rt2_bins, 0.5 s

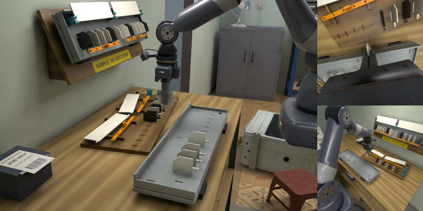R 556 169 137, 0 0 -100, 8 -100 0, 1. Base. Camera 265 1096 467, 30 -89 -34, -94 -33 2

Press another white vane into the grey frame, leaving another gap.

0 34 160 113 128 128 114 254 128 128 128
